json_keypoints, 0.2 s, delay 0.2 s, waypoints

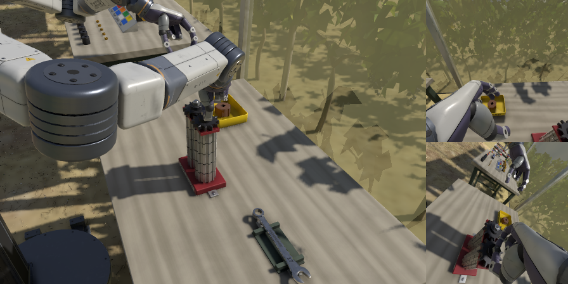R 544 -229 221, -1 -1 -100, 29 96 -1, 5, tips 18 33 106, 19 60 108, 6 45 63, -10 43 56, -22 42 51. L 576 40 293, 15 -55 -82, -96 -26 0, 69, tips 15 -5 124, 24 -89 126, 6 -89 125, -10 -40 66, -21 -39 59. Base. Camera 274 -877 677, 32 73 -61, 92 -40 1
{"right": {"points": [544.6, -227.7, 341.0, 540.4, -240.5, 221.1, 547.5, -217.0, 220.9], "thumb": [18.4, 32.8, 106.1], "index": [18.8, 59.8, 108.3], "middle": [6.2, 45.0, 62.8], "ring": [-9.9, 43.2, 56.0], "little": [-21.9, 42.0, 50.6]}, "left": {"points": [557.2, 105.9, 391.0, 532.8, 28.0, 292.6, 618.2, 51.2, 292.9], "thumb": [14.9, -5.1, 124.4], "index": [24.0, -88.5, 125.6], "middle": [5.8, -88.7, 125.0], "ring": [-9.7, -39.9, 65.5], "little": [-21.4, -38.8, 59.3]}, "base": [0.0, 0.0, 0.000]}

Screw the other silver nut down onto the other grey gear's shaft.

{"right": {"points": [543.3, -229.0, 340.9, 534.4, -235.2, 221.0, 550.4, -223.2, 220.8], "thumb": [18.7, 38.9, 102.9], "index": [20.1, 51.0, 103.8], "middle": [6.0, 44.3, 63.6], "ring": [-10.0, 43.0, 55.9], "little": [-21.5, 42.1, 50.5]}, "left": {"points": [557.3, 105.8, 390.5, 532.7, 27.8, 292.0, 618.7, 51.3, 292.3], "thumb": [14.8, -5.4, 124.4], "index": [24.0, -89.0, 125.5], "middle": [5.7, -89.2, 125.0], "ring": [-9.8, -39.9, 64.7], "little": [-20.9, -38.9, 58.5]}, "base": [0.0, 0.8, 0.000]}
